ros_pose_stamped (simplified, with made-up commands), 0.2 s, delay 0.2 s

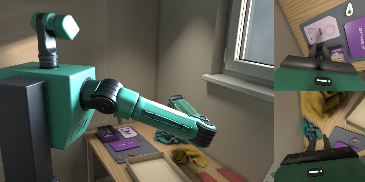R 597 -446 189, 42 8 -91, -86 37 -36, 26. L 735 -44 108, 26 -9 -96, -94 -24 -23, 23. Base. Camera -774 -633 812, 92 28 -28, 30 -95 2
right_pose: {position: {x: 0.5972, y: -0.4456, z: 0.1892}, orientation: {x: -0.557, y: 0.802, z: -0.086, w: 0.199}}
right_gripper: {position: 0.0260}
left_pose: {position: {x: 0.7346, y: -0.0443, z: 0.1082}, orientation: {x: -0.776, y: 0.616, z: -0.131, w: 0.043}}
left_gripper: {position: 0.0225}
base: {forward: 0.0000, left: 0.0000, turn_left: 0.000}

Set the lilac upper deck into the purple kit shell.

right_pose: {position: {x: 0.5973, y: -0.4457, z: 0.1885}, orientation: {x: -0.557, y: 0.802, z: -0.086, w: 0.199}}
left_pose: {position: {x: 0.7582, y: -0.0766, z: 0.0983}, orientation: {x: -0.901, y: 0.398, z: -0.162, w: -0.057}}
base: {forward: 0.0000, left: 0.0001, turn_left: 0.000}
